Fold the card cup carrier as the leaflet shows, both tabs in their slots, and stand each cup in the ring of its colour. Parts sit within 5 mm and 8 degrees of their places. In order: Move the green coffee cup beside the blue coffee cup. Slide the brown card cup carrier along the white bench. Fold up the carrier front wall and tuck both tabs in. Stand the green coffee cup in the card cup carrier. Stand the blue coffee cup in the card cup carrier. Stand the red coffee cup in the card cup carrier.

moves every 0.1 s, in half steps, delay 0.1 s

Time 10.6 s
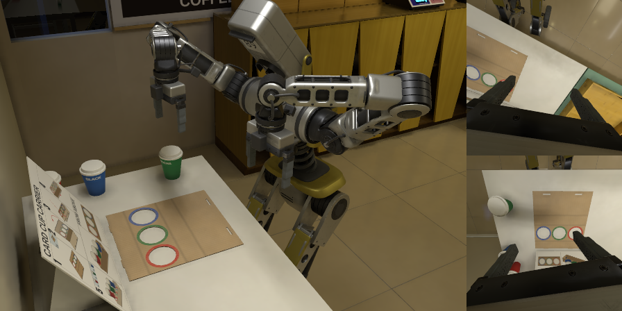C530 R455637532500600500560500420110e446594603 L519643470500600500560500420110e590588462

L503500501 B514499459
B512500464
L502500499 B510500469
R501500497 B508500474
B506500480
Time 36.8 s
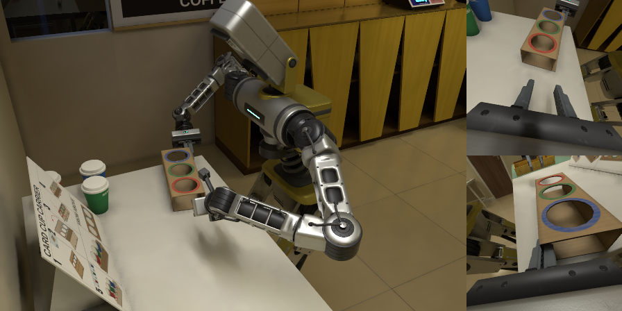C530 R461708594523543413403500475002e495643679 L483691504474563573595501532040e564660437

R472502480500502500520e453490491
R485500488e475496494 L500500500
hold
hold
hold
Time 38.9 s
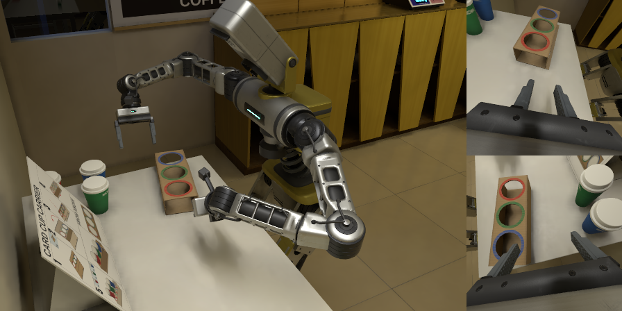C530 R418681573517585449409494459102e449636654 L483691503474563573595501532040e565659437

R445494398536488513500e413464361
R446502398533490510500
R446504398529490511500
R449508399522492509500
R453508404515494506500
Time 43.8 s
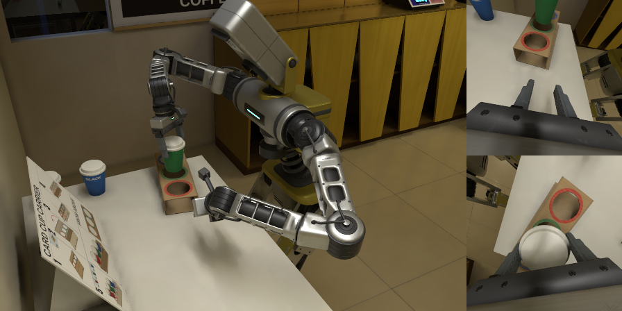C530 R454677560516598491453499412083e439627637 L483691503474563573595501532040e565660437

R503540497
R502552499
R500552500
R500550500
R500542500
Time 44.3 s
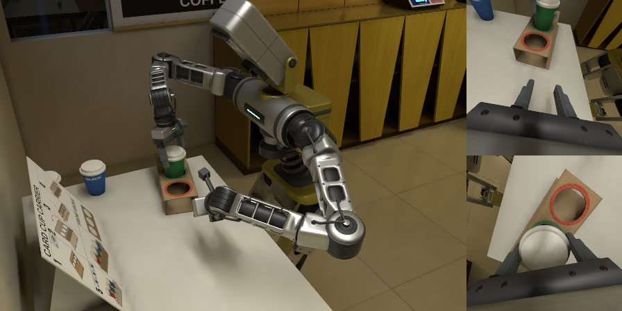C530 R455689560516598491453500412083e438632636 L483691503474563573595501532040e565660437

R500530500
R500520500500500500517e499500498
hold
R500502500
hold
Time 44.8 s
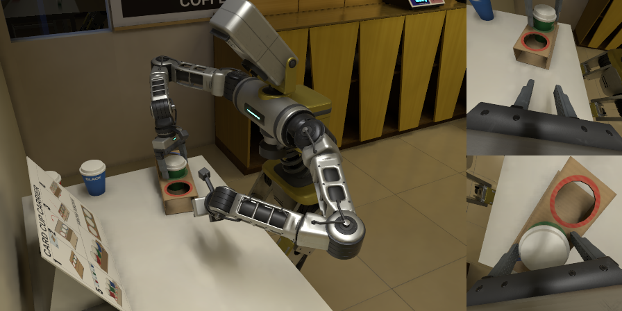C530 R455695560516598491453499412100e438633636 L483691503474563573595501532040e565660437

hold
hold
R500472500
R494444502500502500510
R471426501502512499500
R439424502502524499500
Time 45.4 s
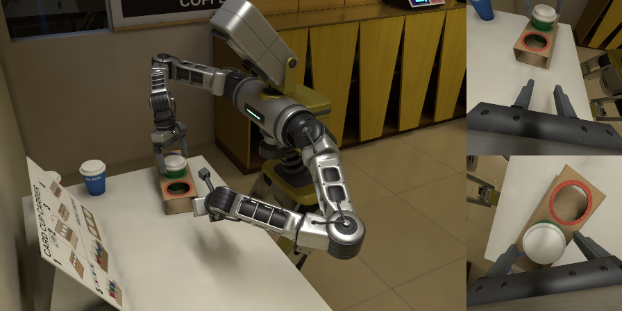C530 R452685560515598491449500414110e439630637 L483691503474563573595501532040e565660437

R406450502501536497500
R383486504501544497500
R373506499503550497500e494500487
R372510495503554497500e489494474
R372510489501556497500
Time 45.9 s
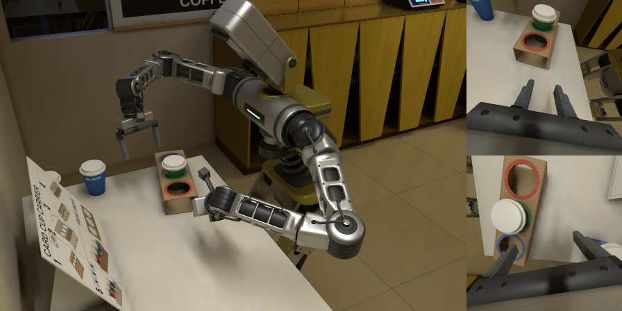C530 R422679560514598487419504442110e438628635 L483691503474563573595501532040e565660437

R373510486501554497500
R375512481501546497500
R385510478502538499500
R412510483502524499500
R439506489501510502500
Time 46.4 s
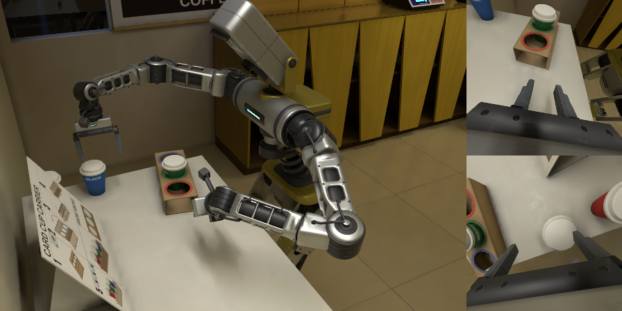C530 R391681555511598483403507477110e433630618 L483691503474563573595501532040e565660437

R466504493
R486504496501502502500
hold
R498502501
hold
hold
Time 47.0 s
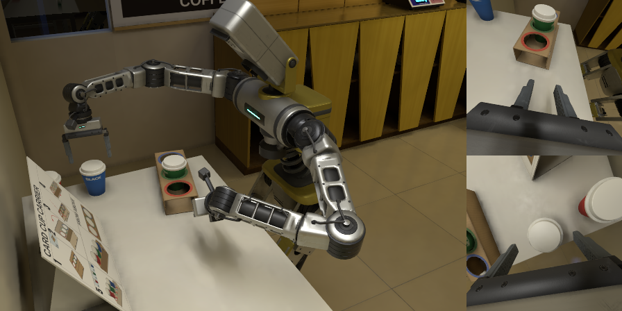C530 R386682554510598483403506479110e432630614 L483691503474563573595501532040e565660437

R503522495
R503544490
R503556490
R504554492
R504540494
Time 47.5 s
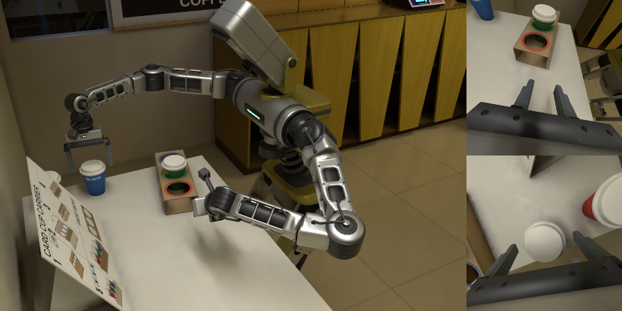C530 R387693553510598483403507479110e432635613 L483691503474563573595501532040e565660437

R503524495
R501510497
hold
R500500500
R500500500500500500469
hold
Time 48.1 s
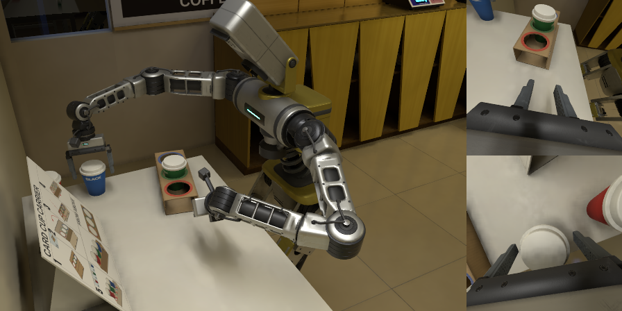C530 R388696552510598483403506479110e432636613 L483691503474563573595501532040e565660437

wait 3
R500500500500500500495
hold
hold
R505480503
R515458508500496500500
R544444519501486502500
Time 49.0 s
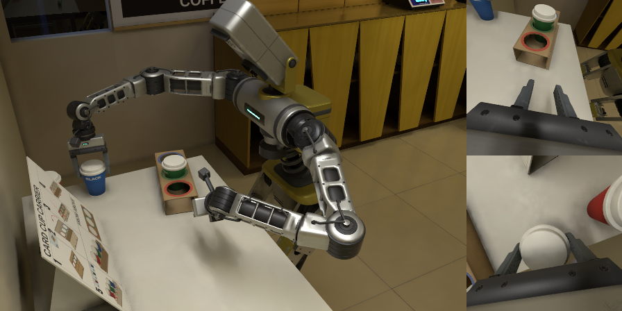C530 R388693552510598483403506478083e432634615 L483691503474563573595501532040e565660437

R575446536501474502500e515466571
R596456548500460500500
R608464552502452499500
R613470553502448499500
R613472555501444497500
